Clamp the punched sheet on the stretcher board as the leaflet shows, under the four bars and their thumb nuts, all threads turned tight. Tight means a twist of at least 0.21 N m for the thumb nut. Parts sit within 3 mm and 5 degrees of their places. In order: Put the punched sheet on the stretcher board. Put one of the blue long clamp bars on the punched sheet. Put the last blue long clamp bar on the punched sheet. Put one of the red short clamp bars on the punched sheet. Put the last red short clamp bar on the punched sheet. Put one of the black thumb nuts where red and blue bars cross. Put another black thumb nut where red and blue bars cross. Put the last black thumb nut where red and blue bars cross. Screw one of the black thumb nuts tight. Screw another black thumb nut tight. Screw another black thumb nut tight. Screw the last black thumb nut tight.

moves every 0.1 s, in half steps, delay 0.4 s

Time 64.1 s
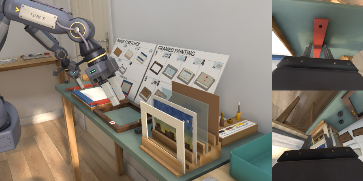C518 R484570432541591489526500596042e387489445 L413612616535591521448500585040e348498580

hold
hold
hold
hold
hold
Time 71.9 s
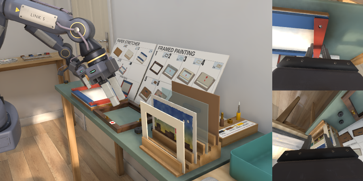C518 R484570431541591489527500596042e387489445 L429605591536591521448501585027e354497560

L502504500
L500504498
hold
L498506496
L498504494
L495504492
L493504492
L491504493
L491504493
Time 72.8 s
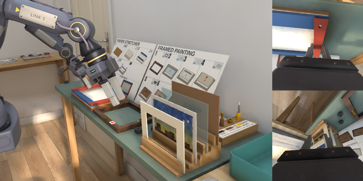C518 R484570432541591489526500596042e387489445 L429605591536591522448500585027e354497559

hold
L492506497
hold
L490506499500502502500
L492506501
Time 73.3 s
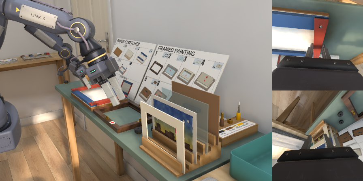C518 R484570432541591489526500596042e387489445 L428605590536590522447500585027e354497559

L492506505
hold
L492506507
L496504506
L496502504
L496502502500500500500
L496504502
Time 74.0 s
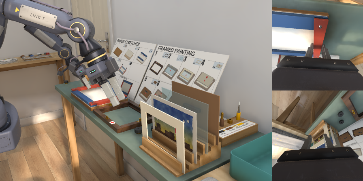C518 R484570431541591489527500596042e387489445 L428605591537590522448500585028e354497559

L498504502500498500500
hold
L498502502
L498502502498498498500
L498504500500500498500
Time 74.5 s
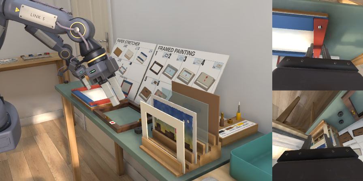C518 R484570432541591489526500596042e387489445 L428606591536591522448500585027e355497559

hold
L498506500
hold
hold
hold
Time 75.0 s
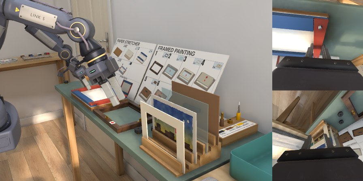C518 R484570432541591489526500596042e387489445 L428606591537590522447501585027e355497559

L498504502500502502500
hold
L498498500500500500500
hold
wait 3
L498498500500500498510
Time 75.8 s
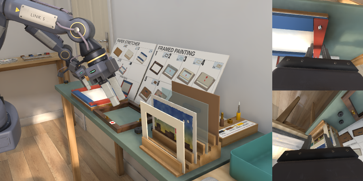C518 R484570432541591489526500596042e387489445 L428606591536591522448500585027e355497559

hold
hold
hold
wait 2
L496494500
L494482498
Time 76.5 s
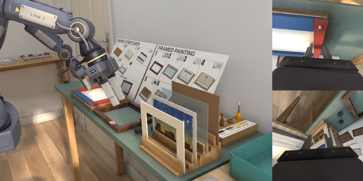C518 R484570432541591489526500596042e387489445 L428606591537590522448500585037e355497559

L488464501500498500505
L478448506500496500500
L465442520500494500500
L447452546500490500500
L432466567498486502500
L427478575498484502500
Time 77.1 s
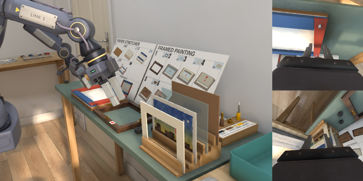C518 R484570432541591489526500596042e387489445 L427601591537590523447500585037e350494558

L429486577500486500500
L427492579500488500500
L427498581500488500500
L430504583500486500500
L430510583500486502500
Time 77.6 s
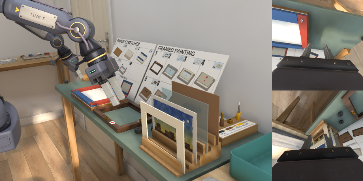C518 R484570432541591489526500596042e387489445 L412592605533591526438501579042e336488565

L432514583500488502500
L435520581500488500500
L439528578500486500500
L445532572500486500500
L462530553500488500500
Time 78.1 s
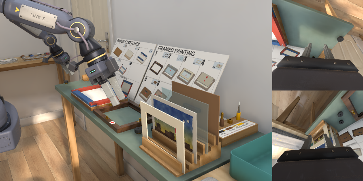C518 R484570432541591489526500596042e387489445 L394593626530591529430500571042e328488576

L478522532500492500500
L489510515
L496502504500498500500
hold
hold
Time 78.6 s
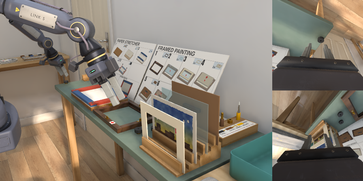C518 R484570432541591489526500596042e387489445 L381600644526591532422501563042e328491585

L500510500
L500522502
L502530504
L502528506
L502526504
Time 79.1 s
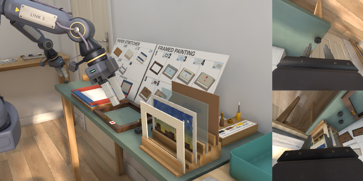C518 R484570432541591489526500596042e387489445 L381601645526591532421501562042e329492585

L502526504
L500522504
L500516502
L500508500
L498502500
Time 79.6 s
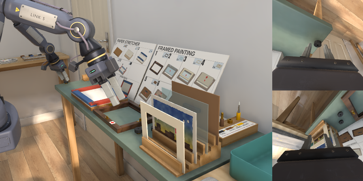C518 R484570432541591489526500596042e387489445 L382608646526591532421500562042e334495589

hold
L498498500500500500460
L498500500500500500460
L498500500500500500460
hold
hold
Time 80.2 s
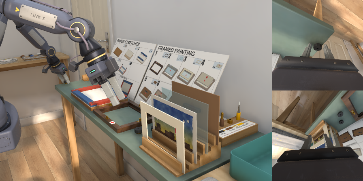C518 R484570432541591489526500596042e387489445 L382612647526591532421500562042e335497591

L498498498500500500473
L498496498
L498486498
L496476496
L494464494
L491456493
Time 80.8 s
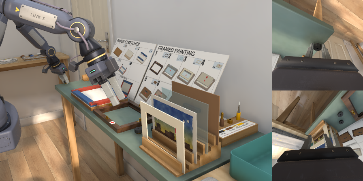C518 R484570432541591489526500596042e387489445 L382612646526591532421500562027e335497591

L491458493
L494466494
L498484496
hold
L498498500
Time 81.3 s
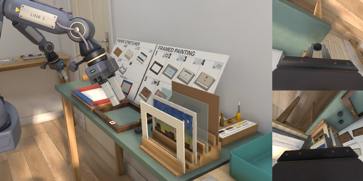C518 R484570432541591489526500596042e387489445 L381603645526591532421501562027e330492586

L498498500
L502496498
L517486485500504500500
L536472469500510500500
L561464454500514500500
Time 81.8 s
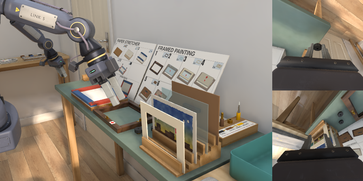C518 R484570432541591489526500596042e387489445 L381601645525591532421500562027e329491585

L580464442500514500500
L588472438500514500500
L592478438500514500500
L592484438500512500500
L594488439500512498500
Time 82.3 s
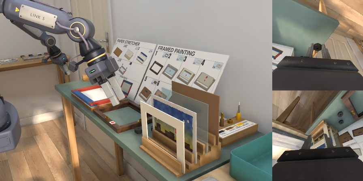C518 R484570432541591489527500596042e387489445 L393594636528591530427500568027e331490580

L592494440500512498500
L594500439500512498500
L594506441500512500500
L592510444500514500500
L590518442500514500500
